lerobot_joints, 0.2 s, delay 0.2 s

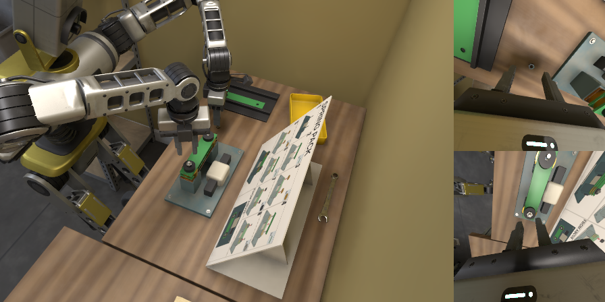R joints 139 15 -125 93 -42 75 119, 417 -54 176, 0 0 -100, 89 46 0, 25. L joints 119 48 -120 115 -76 76 73, 398 200 53, 1 0 -100, 22 -98 0, 54. Torso joints 359. Base. Camera 686 -518 823, -21 59 -78, 93 36 2
{"right_j1.pos": 138.6, "right_j2.pos": 14.7, "right_j3.pos": -124.7, "right_j4.pos": 92.9, "right_j5.pos": -42.2, "right_j6.pos": 75.3, "right_j7.pos": 119.0, "right_grip.pos": 23, "left_j1.pos": 119.0, "left_j2.pos": 48.5, "left_j3.pos": -119.6, "left_j4.pos": 115.0, "left_j5.pos": -75.8, "left_j6.pos": 75.8, "left_j7.pos": 72.7, "left_grip.pos": 49, "t1.pos": 359.0, "forward.pos": 0.0, "left.pos": 0.0, "turn_left.pos": 0.0}

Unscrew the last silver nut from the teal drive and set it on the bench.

{"right_j1.pos": 138.5, "right_j2.pos": 14.8, "right_j3.pos": -124.7, "right_j4.pos": 93.0, "right_j5.pos": -42.4, "right_j6.pos": 75.2, "right_j7.pos": 118.8, "right_grip.pos": 23, "left_j1.pos": 121.2, "left_j2.pos": 51.0, "left_j3.pos": -115.4, "left_j4.pos": 113.4, "left_j5.pos": -72.5, "left_j6.pos": 82.5, "left_j7.pos": 31.8, "left_grip.pos": 49, "t1.pos": 359.9, "forward.pos": 0.0, "left.pos": 0.0, "turn_left.pos": 0.0}
